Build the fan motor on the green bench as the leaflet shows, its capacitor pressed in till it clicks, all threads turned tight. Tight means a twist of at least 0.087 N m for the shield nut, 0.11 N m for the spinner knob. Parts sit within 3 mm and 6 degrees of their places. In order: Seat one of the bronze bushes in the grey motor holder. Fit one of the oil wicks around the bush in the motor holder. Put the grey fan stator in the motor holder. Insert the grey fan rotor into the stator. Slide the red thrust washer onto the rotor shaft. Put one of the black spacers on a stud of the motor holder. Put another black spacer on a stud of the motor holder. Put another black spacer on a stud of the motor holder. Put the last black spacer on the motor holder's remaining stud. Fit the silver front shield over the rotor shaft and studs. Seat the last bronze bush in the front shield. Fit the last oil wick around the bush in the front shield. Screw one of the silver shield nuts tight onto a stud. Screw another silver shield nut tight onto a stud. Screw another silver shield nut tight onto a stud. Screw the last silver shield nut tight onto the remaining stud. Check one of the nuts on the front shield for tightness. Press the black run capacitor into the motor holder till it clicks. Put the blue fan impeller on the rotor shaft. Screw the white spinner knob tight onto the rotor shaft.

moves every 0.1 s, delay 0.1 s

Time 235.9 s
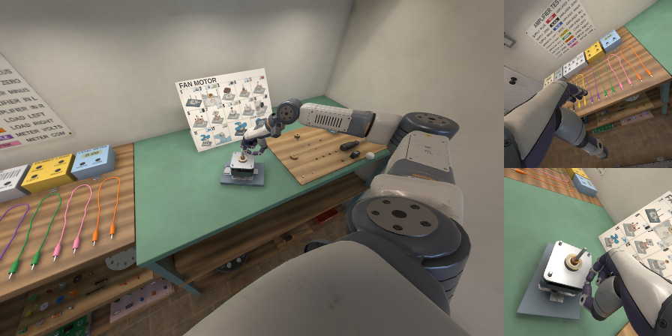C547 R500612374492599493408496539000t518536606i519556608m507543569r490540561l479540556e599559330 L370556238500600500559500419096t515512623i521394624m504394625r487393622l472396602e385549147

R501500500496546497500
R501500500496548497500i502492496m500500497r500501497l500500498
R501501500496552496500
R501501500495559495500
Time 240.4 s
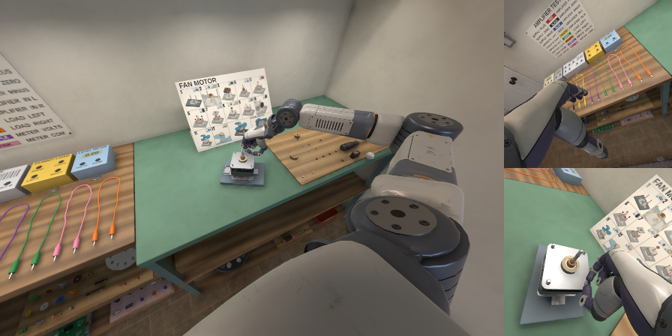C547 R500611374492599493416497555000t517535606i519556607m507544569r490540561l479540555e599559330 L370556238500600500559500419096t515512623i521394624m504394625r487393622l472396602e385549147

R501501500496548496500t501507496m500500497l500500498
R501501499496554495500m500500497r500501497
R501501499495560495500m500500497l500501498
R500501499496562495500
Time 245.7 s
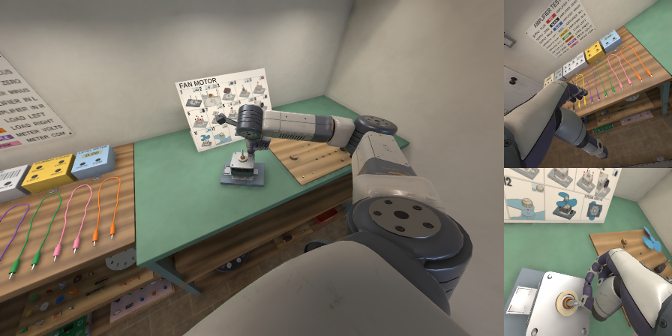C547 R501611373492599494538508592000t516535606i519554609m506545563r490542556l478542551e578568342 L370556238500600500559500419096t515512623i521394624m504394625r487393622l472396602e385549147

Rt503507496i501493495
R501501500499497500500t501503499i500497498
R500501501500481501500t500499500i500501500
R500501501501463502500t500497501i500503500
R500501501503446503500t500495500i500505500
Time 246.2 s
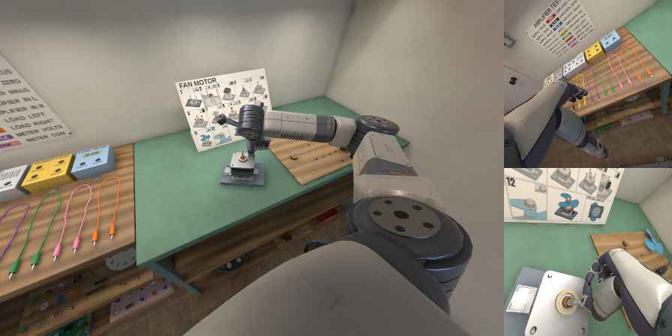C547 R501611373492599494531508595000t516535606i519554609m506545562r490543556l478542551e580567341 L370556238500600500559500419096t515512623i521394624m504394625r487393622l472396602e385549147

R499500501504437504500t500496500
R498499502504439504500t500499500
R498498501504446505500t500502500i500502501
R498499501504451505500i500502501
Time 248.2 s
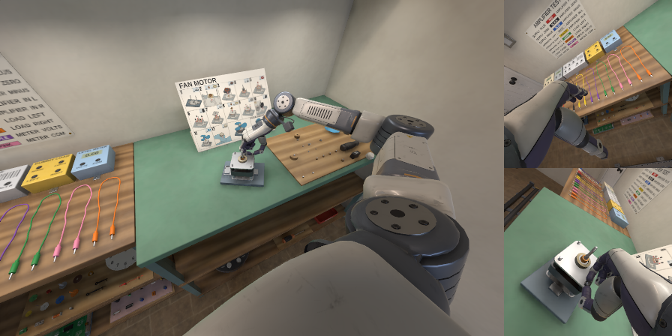C547 R500612373492599493402491484003t517532606i518557608m506543574r490540566l479539559e592564335 L370556238500600500559500419096t515512623i521394624m504394625r487393622l472396602e385549147

R501501501499513499500t501505498i501496497m500500498r500500498l500500498
R502501501498527498500t501508497i501494496m500500497r500500497l501500497
R502501501497539497500t501506498i501495497m500500497
R501501500497545497500i501494496m500500497r500500497l501501497
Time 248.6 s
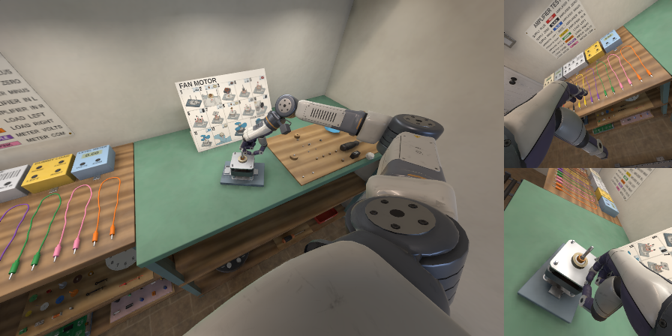C547 R500612373492599493401493508000t518534606i519556608m506543572r490540564l479539557e594562333 L370556238500600500559500419096t515512623i521394624m504394625r487393622l472396602e385549147

R501501500497544497500t501506497i502493496m500500497r500500497
R501501500497543497500t501507497m500500497l500500498
R501501500496545497500m500500497r500500497l500500498
R501501500496547496500m500500497l500500498
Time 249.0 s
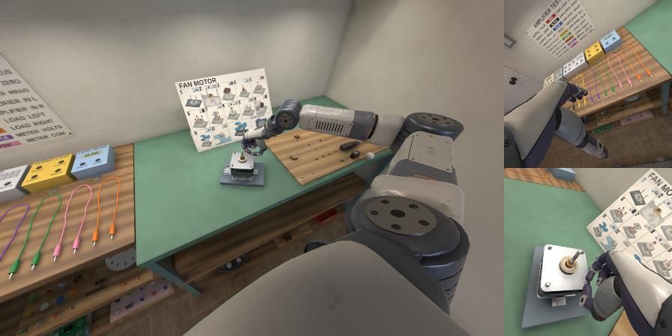C547 R500612373492599493420498560000t517535606i520556607m506544568r490540561l479540555e599559329 L370556238500600500559500419096t515512623i521394624m504394625r487393622l472396602e385549147

R501501499496549496500
R501501499496555495500i500493496m500500497r500501497l500501498
R501502499496561495500
R501501499495562495500t502508497i500491496m500501498
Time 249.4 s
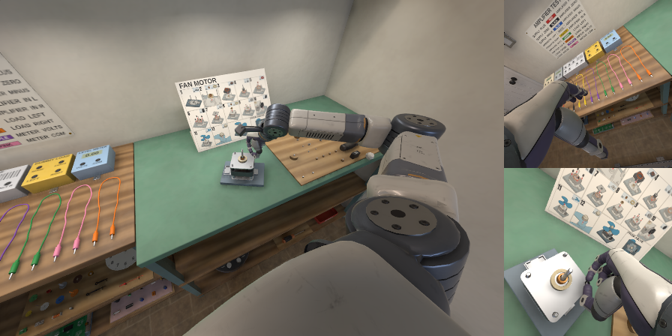C547 R501612373492599493474505597000t517535605i520556607m507544565r490541558l479540552e595562333 L370556238500600500559500419096t515512623i521394624m504394625r487393622l472396602e385549147

R501501499496556495500
R500501499497538496500m500501499r499501499l500501499e465510517
R500502499499518497500
R500502500
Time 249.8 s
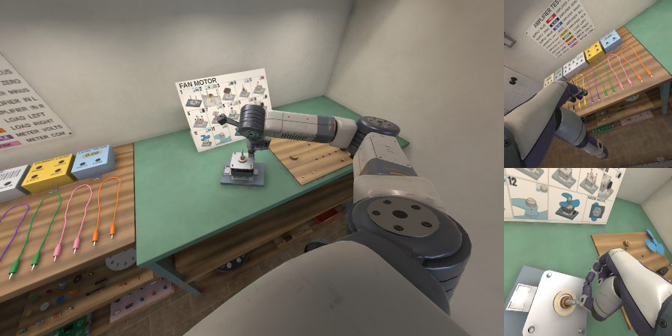C547 R501611373491599494536509593000t517535606i519555608m507545563r490541556l478541551e580568342 L370556238500600500559500419096t515512623i521394624m504394625r487393622l472396602e385549147

Rt502509495i502493496r500502499
hold
Rt501505498i501496498r500501500
Rt500501500i499499500r500499500
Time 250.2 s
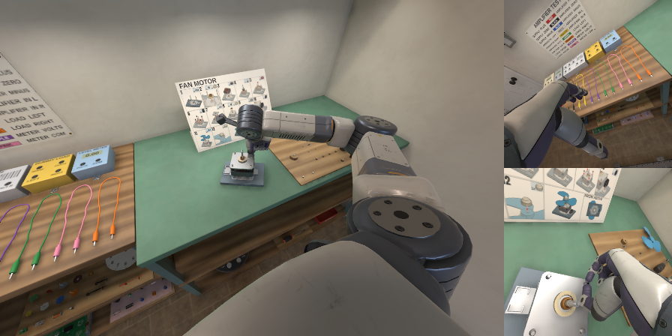C547 R501612373492599494538509592000t518535606i520555608m507545563r490543556l478542551e578568342 L370556238500600500559500419096t515512623i521394624m504394625r487393622l472396602e385549147

R499501501500492500500t500498500i499502500
R499501501501477502500t500496501i499503500r500499500
R500501501502460503500
R500499501504448504500t500498500
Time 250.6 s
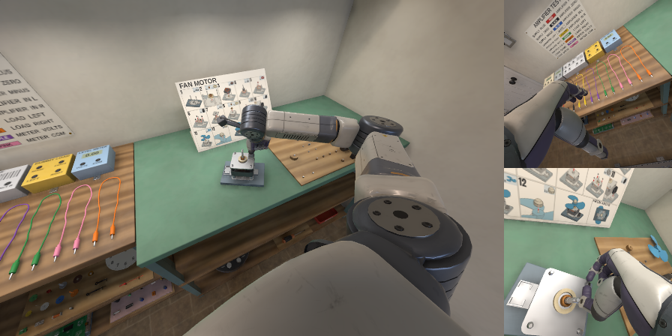C547 R501612373492599493521508597004t517532606i519557607m507545563r490542556l478542551e581567341 L370556238500600500559500419096t515512623i521394624m504394625r487393622l472396602e386549147

R500498500504443504500t500502499i500502500
R499498500505443505500i499502500m500500501r500500501l500500501
R499499501504446505500t500502500i499502500m500499505r500499504l500500503
R499500501504450505500i500502500m500500506l500499503
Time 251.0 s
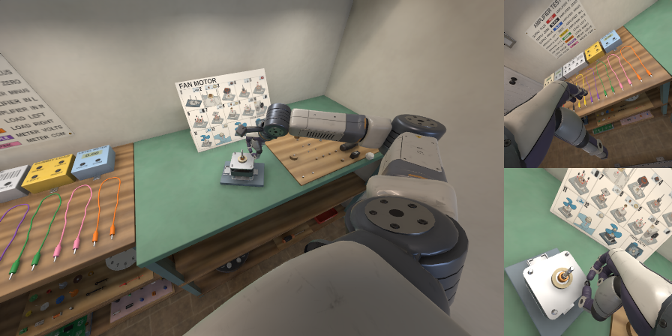C547 R500611373493599493452503587004t517533606i518559607m506545564r490542556l478542551e595562333 L370556238500600500559500419096t515512623i521394624m504394625r487393622l472396602e385549147

R499500501504454504500m500500506r500499507l501498505
R499500501504455504500m500500506l500499503
R499500501504455504500m500499504l501498504
R498501501503456505500m500499503r500500502l501499503
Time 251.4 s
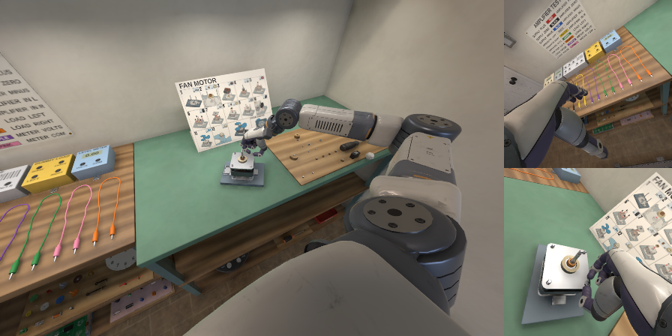C547 R500612373493600493410497544004t517533606i518561607m507544571r490541563l478540556e599560330 L370556238500600500559500419096t515512623i521394624m504394625r487393622l472396602e385549147

R498500500502465504500m500500502r500500502l501499503
hold
R500500500501493501500
hold
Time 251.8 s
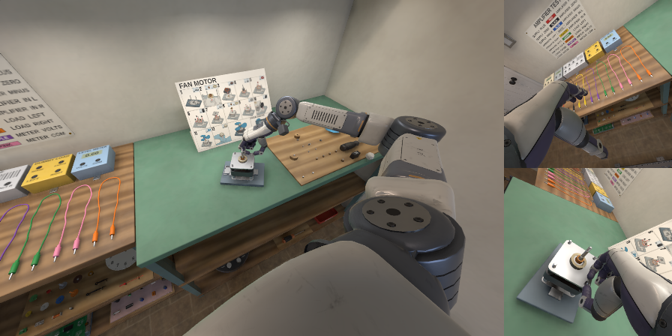C547 R500612373492599493401492508004t517533606i518561607m507544574r490541566l479539559e595563332 L370556238500600500559500419096t515512623i521394624m504394625r487393622l472396602e385549146

hold
hold
Rt500504500i500495500
R500500500500501499500
Rt500504500
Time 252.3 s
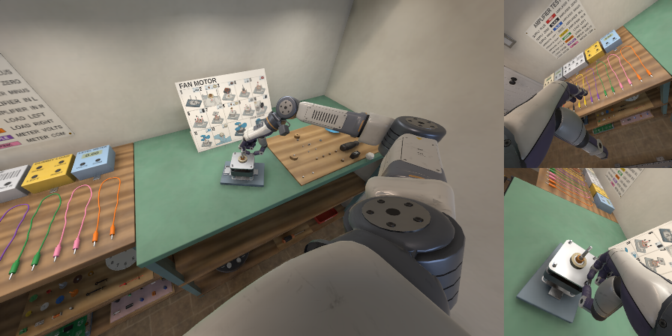C547 R500612373492599493401492507003t517534606i518560608m507544574r490541566l479539559e595563332 L370556238500600500559500419096t515512623i521394624m504394625r487393622l472396602e385549147

R500500500500502500500t500498500i500495500
R499501500499505500500t500499499i500498499
R500501500499512499500t501502498i501497498m500500498r500500498l500500499
R501501500498524498500m500500497r500500497l500500498
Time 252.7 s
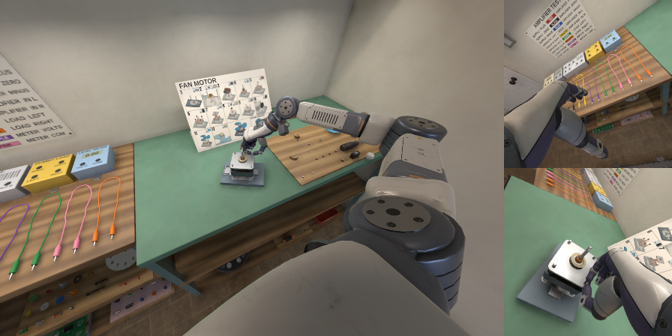C547 R500612373492599493401492510001t517534607i519556608m507544574r490541566l479539559e596563332 L370556238500600500559500419096t515512623i521394624m504394625r487393622l472396602e385549147

R502501500497536497500t501505499i501497499m500500497
R501501500497542497500t501505498m500500497r500500497l501501498
R501501499497544497500i501495498m500500497r500500497l501501498
R501501499497545497500t501506497i501494497m500500497l501501498e497497503
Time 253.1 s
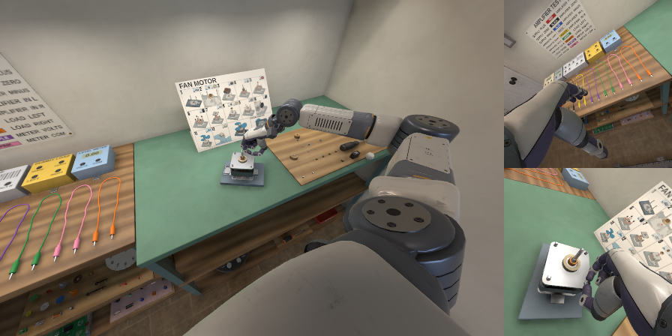C547 R500612374492599493412497548000t518535606i519556608m507544571r490541563l479539557e599560330 L370556238500600500559500419096t515512623i521394624m504394625r487393622l472396602e385549147

R501501500496548497500m500500497r500501497l500500498
R501501499496551496500t501507497i501493496m500500497l500500498
R500501499496555495500i501492496m500500497r500501498l500500498
R500501499495557495500
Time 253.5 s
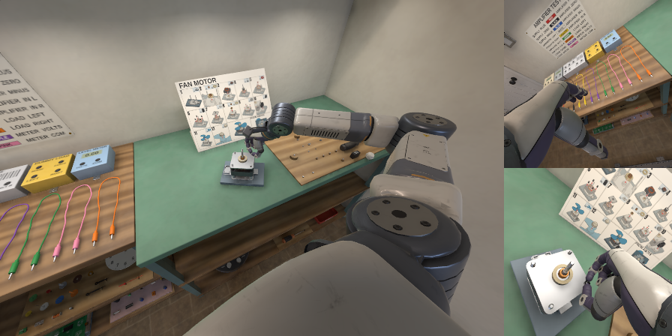C547 R501611373492599493456503590000t518535606i520556608m507544567r490541559l479540554e596560332 L370556238500600500559500419096t515512623i521394624m504394625r487393622l472396602e385549147

R500501499495556495500t501508496m500501498r500501498l500501498
R500501499496550496500
R500501499498534496500
R499501500m500500499r499501498l500501499
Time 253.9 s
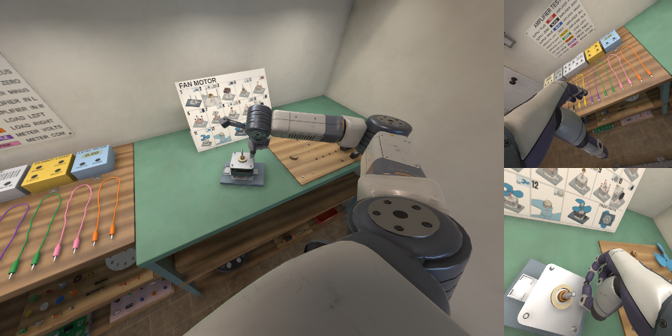C547 R501611373491599493525509597000t518535606i520556608m507545564r490542557l479541552e582567341 L370556238500600500559500419096t515512623i521394624m504394625r487393622l472396602e385549147

hold
hold
hold
Rt501505498i500495498
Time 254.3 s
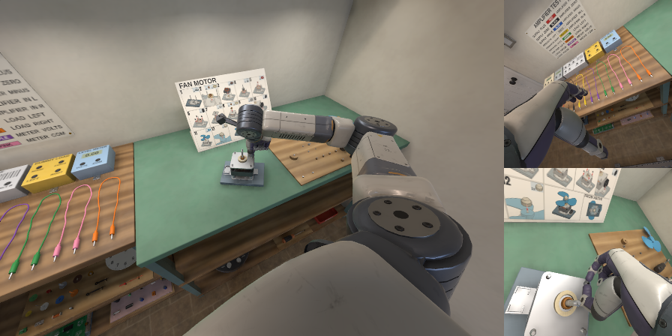C547 R501611373492600494538508592000t517535606i520556608m507545563r490543556l478542551e578568342 L370555238500600500559500419096t515512623i521394624m504394625r487393622l472396602e385549147

R499501501499497500500t500501500i500499500
R500501501500486501500t500498500i500502500
R500500501501472502500t500497500i500503500e525489489
R501499501503459503500
R500498501503453503500i500502500
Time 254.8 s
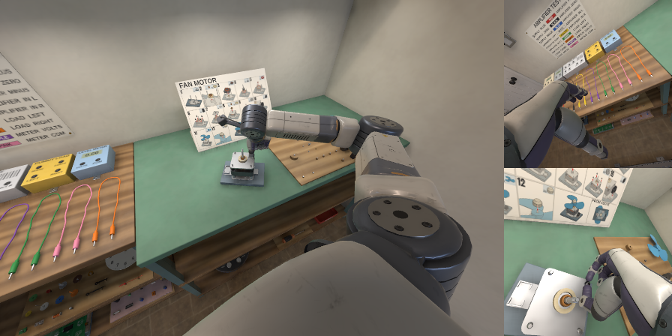C547 R501611373492599493523508597002t517533606i520557608m507545563r490543556l478542551e582567340 L370556238500600500559500419096t515512623i521394624m504394625r487393622l472396602e385549147

R500499501504450504500t500501500i500503500m500500502r500499502l500500501
R499500501504449504500i499502500m500499506r500498504l501498503
R499501501504449504500m500500506r500499503l501497504
R499501501504452504500m500500506r500499506l500499504
